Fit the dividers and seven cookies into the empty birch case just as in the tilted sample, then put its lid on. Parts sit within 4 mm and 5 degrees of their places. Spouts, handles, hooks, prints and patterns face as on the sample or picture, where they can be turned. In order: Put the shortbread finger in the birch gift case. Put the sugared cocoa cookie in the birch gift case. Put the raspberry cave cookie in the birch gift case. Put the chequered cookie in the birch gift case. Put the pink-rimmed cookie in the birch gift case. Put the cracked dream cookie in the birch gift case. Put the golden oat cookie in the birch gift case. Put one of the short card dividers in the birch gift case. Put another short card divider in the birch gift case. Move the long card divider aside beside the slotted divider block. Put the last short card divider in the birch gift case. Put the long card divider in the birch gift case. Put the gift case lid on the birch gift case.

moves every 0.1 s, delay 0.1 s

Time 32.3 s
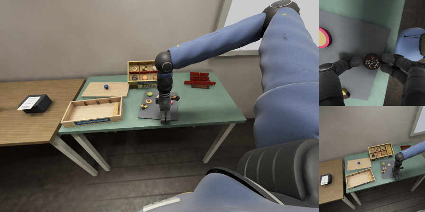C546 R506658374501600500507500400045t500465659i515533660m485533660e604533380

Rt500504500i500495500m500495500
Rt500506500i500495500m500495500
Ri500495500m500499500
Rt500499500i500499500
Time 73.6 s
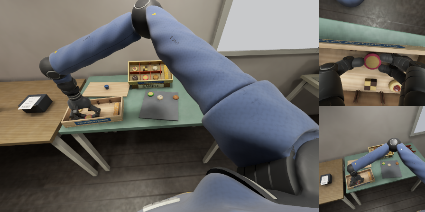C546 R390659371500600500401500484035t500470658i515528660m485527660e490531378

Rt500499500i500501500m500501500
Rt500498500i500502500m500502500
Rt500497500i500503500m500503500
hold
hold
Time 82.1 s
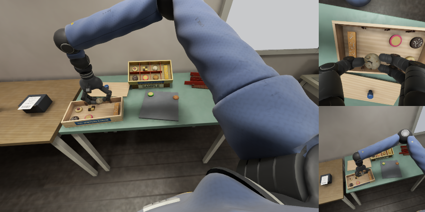C546 R408637386500600500401500484033t500471659i515526660m485526660e511517383

hold
hold
R498505506
R497513513
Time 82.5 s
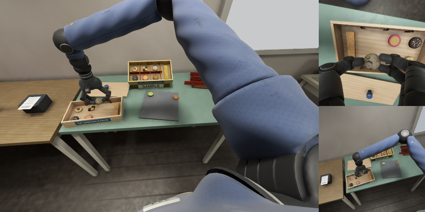C546 R407638387500600500401500484033t500471659i515526660m485526660e511518383

R497525517t500503499i500498500m500496498
R497534517500500500500
R498536510e490525503
R499531503e493519502
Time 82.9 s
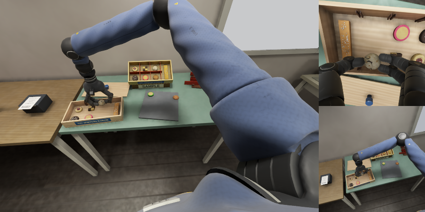C546 R406651393500600499401500484033t500471659i515526660m485526660e508527384

R500522498t500504498i500497499
R501514498
R500506498t500505498i500496499m500495498
hold
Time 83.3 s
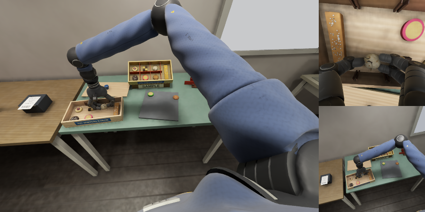C546 R406659393500600500401500484033t500471658i515525660m485526660e507531385

R499499499
hold
Rt500504499i500497499m500496499
Rt500501500i500499500m500499500
Rt500499500i500501500m500501500
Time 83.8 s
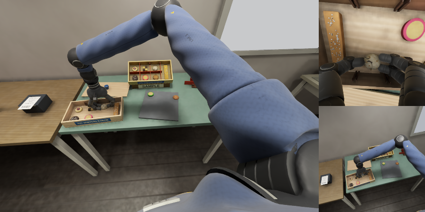C546 R406659394500600500401500484033t500471659i515525660m485526660e507531385

Rt500498500i500502500m500502500
Rt500497500i500503500m500503500
hold
Ri500503500
Rt500501500
R500497499t500501500
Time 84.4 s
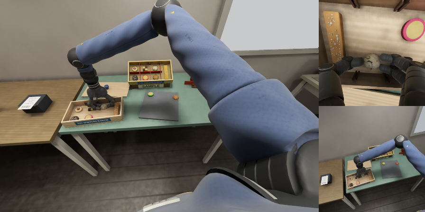C546 R406659394500600500401500484039t500468659i515529660m485530660e507531385

R500488499
R500477499
R502462499
R507454500e510474497
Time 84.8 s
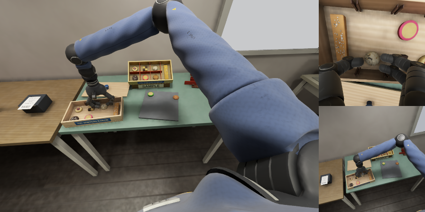C546 R407650393500600500401500484039t500469659i515530660m485530660e509526384

R525464504e526478502
R544482507e540487507
R556495510e550496510
R557498511e552498509
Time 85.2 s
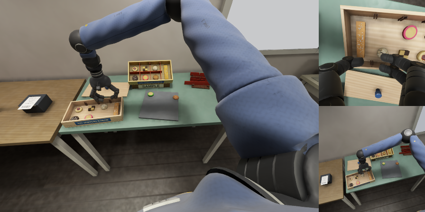C546 R422640397499600500401499484039t500469659i515530660m485530660e525518386

R557500510e551499507
R556500510e551500505
R556499510e551501503
R557499510e552501501
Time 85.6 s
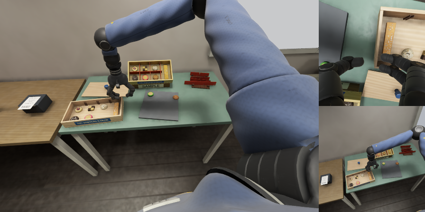C546 R446641401499600500401499484039t500469659i515530660m485530660e548517388

R556500510e550501499
R557501510e550502497
R556499510e550503495
R557499510e550503493
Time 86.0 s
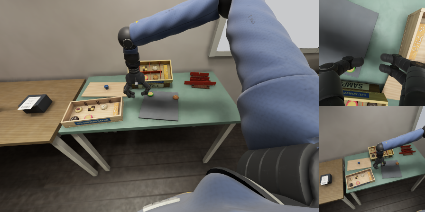C546 R470641406499600500401499484039t500469659i515530660m485530660e570517386

R556500510e550504491
R556500510e547506490
R556499510e548506488
R556499510e547506486
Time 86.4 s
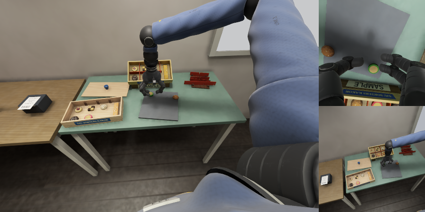C546 R493642410499600500401499484039t500469659i515530660m485530660e592518381

R557500510e547507484
R556501510e544510484
R553507509e539512485
R547513508e533513487
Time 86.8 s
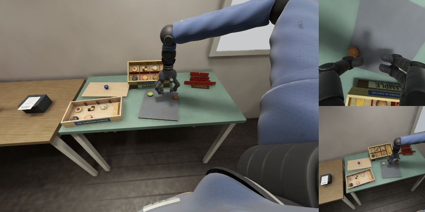C546 R517644415499600500401499484039t500469659i515530660m485530660e611522374

R535514506500500499500
R522512503
R510507500
hold
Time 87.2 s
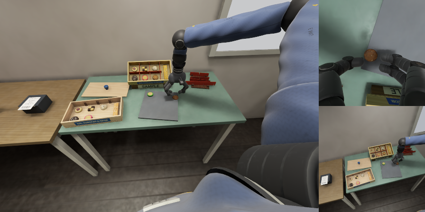C546 R528649417500600500401500484039t500469659i515530660m485530660e618526371

hold
R499498499
R499500499t500498500i500502500m500502500
R500505499
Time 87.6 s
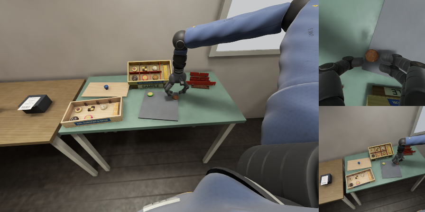C546 R528650417500600500401500484039t500469659i515530660m485530660e618526371

R501511499
R501515499
R500516499
R499513499
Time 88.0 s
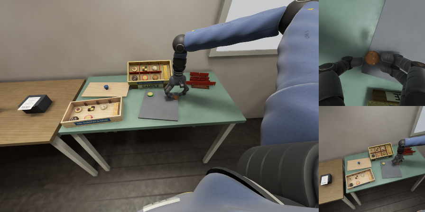C546 R528656417500600500401500484042t500467659i515532661m485532660e617529372

R500509498
R500503498
hold
R499499499m500501500
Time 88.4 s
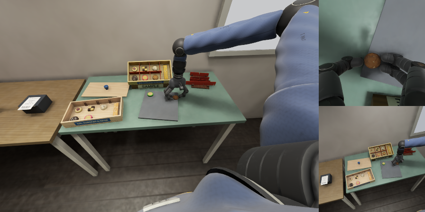C546 R528658417500600500401500484042t500467659i515532660m485531660e617530373

R499499499
Rt500506500i500496500m500496500
Ri500495500m500495500
Ri500495500
Rt500503500i500495500m500495500
